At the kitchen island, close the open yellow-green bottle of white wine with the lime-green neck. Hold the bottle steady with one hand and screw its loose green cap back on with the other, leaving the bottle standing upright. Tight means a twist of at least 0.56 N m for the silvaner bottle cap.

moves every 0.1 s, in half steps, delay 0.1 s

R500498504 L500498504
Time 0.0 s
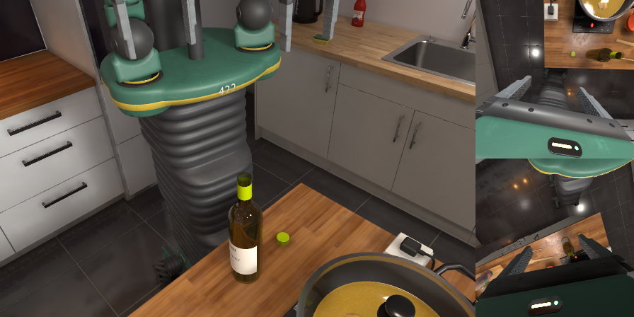C538 R462573421500600500584500554110e428514491 L535582449500600500416500446110e517518525

B501495500
B504482500
B507467500
B509457500
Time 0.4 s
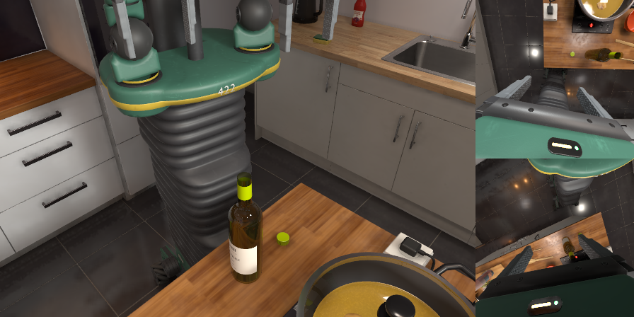C538 R461572419499600499584501554110e423514486 L534583447499600499416499446110e511518520

B510456500
B508463500
B505478500
hold
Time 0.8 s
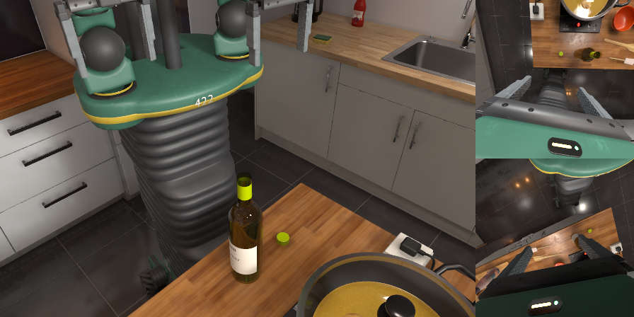C538 R442574401501600501584498554110e412514474 L515583429501600501416502446110e500518508

hold
hold
L526498522
R502498500
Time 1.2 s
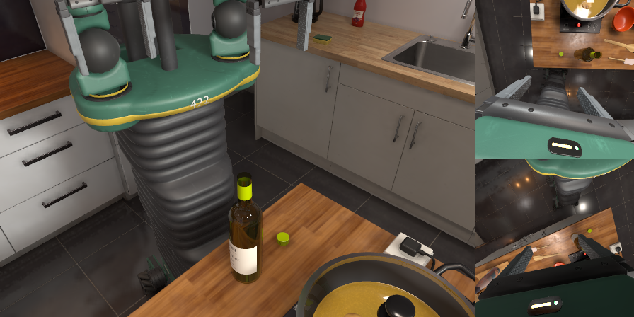C538 R449572408499600500584501554110e412514475 L522582435499600500416499446110e501518510

hold
hold
hold
hold
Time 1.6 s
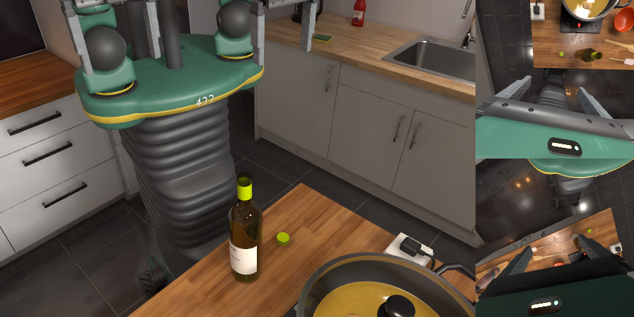C538 R446573404500600501584500554110e412515475 L519583432500600500416500446110e500518509

hold
R510504505502504500500 L506508506 B500500500
R520514499508508499500 L510524501500496500489
R525530488516516499500 L507542491500492500500
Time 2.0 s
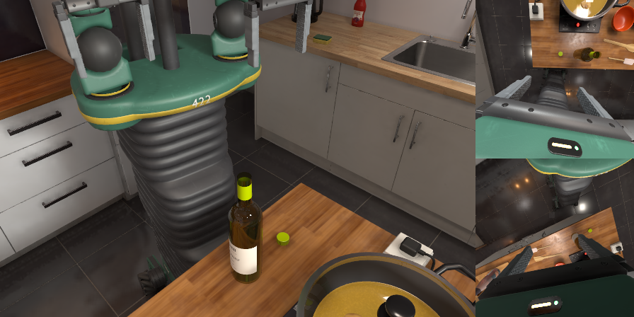C538 R447574404501600503586498552110e413515472 L519585433500600500416500445100e500518508

R527542480522522498500 L505554484500488500491
R532552476524524496500 L503566480500486500500
R534558473524526496500 L503574480498486500491
R534560475526528496500 L503578482498484500500
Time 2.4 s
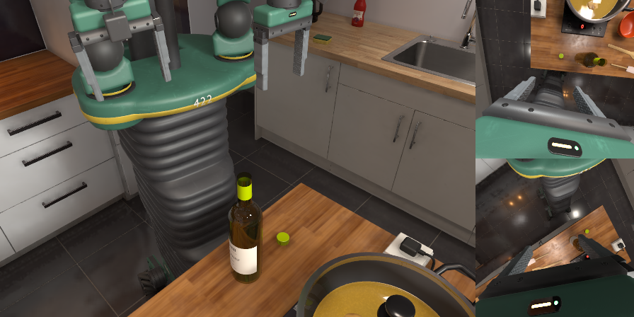C538 R453585399504598520593489535110e422518459 L520599428500600501422500438082e501520504

R536560477526528496500 L503576484498484500492
R538560477526526496500 L503576484500484500500
R538560475524526496500 L505578484500484500492
R536562477524526496500 L505578484498484500500
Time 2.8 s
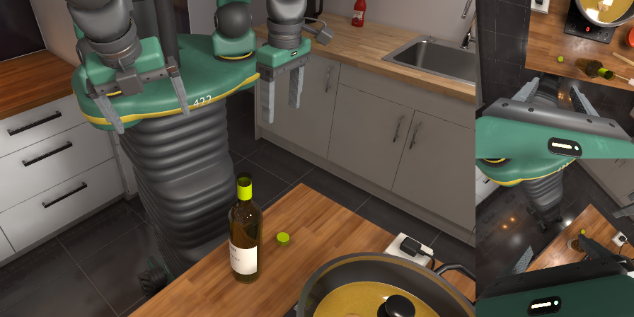C538 R461598393511592537598483513110e430526443 L521616424500600501430501429066e503523496

R536562477526528496500 L503578484498484500491
R537562479526528494500 L503578486498484498500
R535562479526528494500 L503578486498484498500
R535564479524528496500 L503576486498484500500
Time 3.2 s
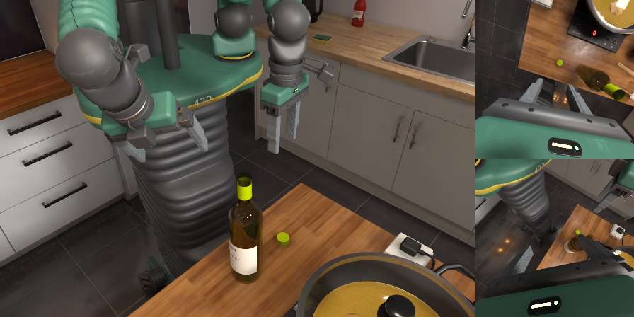C538 R469612388523583551597480490110e434537428 L521633420500600500439500421057e504528488

R535564479524526496500 L503578486498484500500
R535564481526526496500 L505578488498484500500
R533564484526528496500 L503578488498484500500
R531566484524528496500 L503578488500484500500
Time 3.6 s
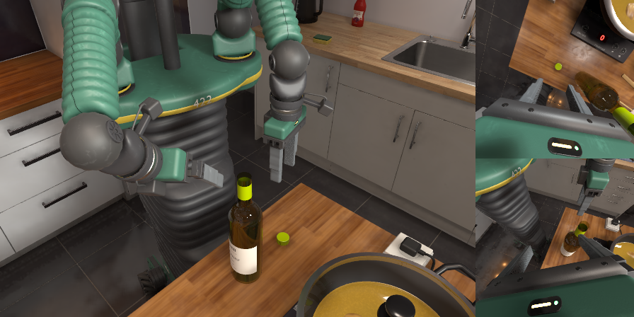C538 R476627383535572560593482468110e436553415 L522650416500600500449500414057e506536479

R531566486524528496500 L503578490500484500500
R529566488526528496500 L503578492498484500500
R527568488526528496500 L503578492498484498500
R525568490526528496500 L502578494498484498500
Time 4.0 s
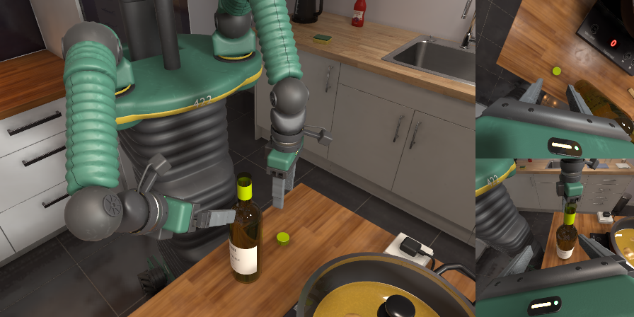C538 R482641379548559565584488447110e434570407 L523667414500600500459500409057e506546470

R522566492524528496500 L502576496498484500500
R518558497524528496500 L502566498498484500500
R512550501522526496500 L502558500498488500500
R508540503516518497500 L500544502498492500500
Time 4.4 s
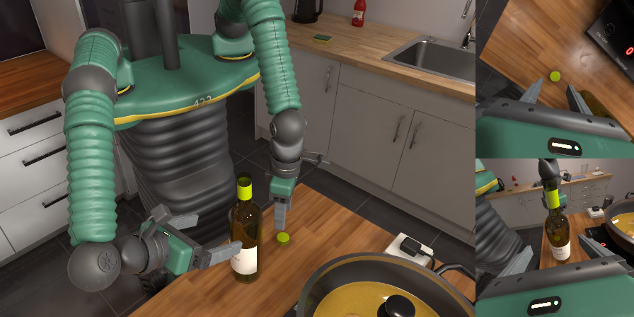C538 R485655377562546564572498431110e430585403 L523683412500600500469500405057e507556463

R504530504510512499500 L500532504498494500500
R504514506504506500500 L500516502
hold
L500498504
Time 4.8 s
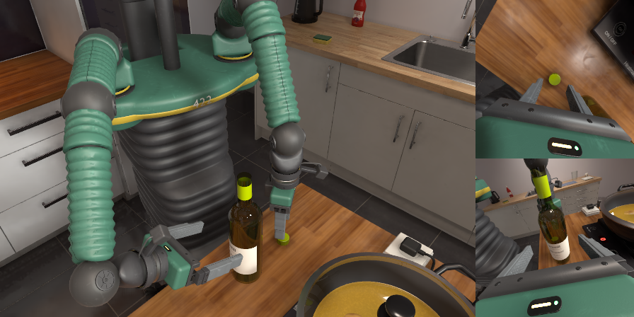C538 R486659378566542562568501427110e429590402 L523688412500600500472500404057e507559462

hold
hold
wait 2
R500494506 L502494504
R501492508
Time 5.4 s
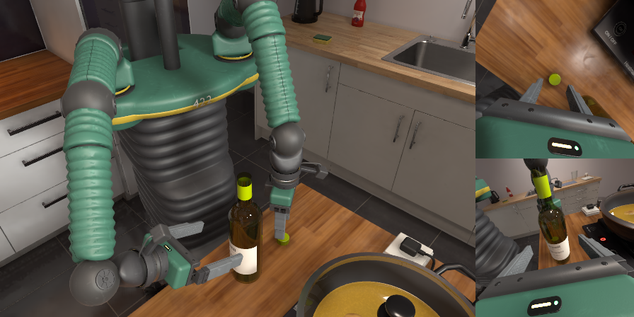C538 R486659378566543562568500427110e429589402 L523688412500600499472499404057e507559462

L500494506
hold
hold
R502498506 L500500502
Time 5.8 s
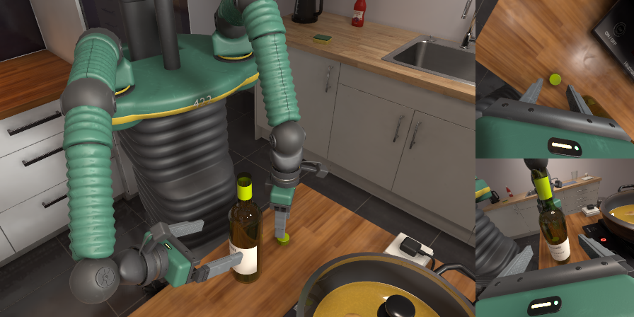C538 R486659378566543562569500427110e429588402 L523687413500600499472499404057e507559462

R511506513 L502506502
R524516522 L502514502
R543526537 L504526502
R556534548e535502512 L504536502502500500500
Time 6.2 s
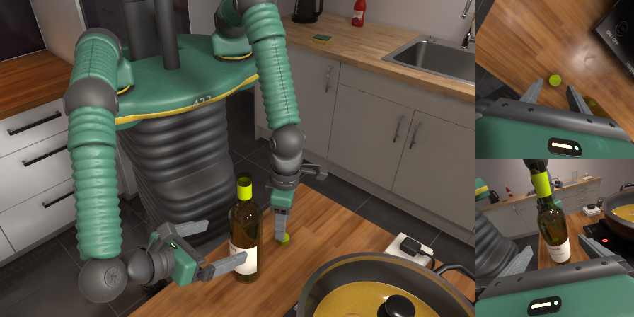C538 R491662382566542562569500427110e432588403 L523691412500600500472500404057e508562461

R556536552e537504511 L504536502
R550532549500502500500e535504512 L502534502
R539522539e527506508 L502526502
R528514530e516506505 L500518502
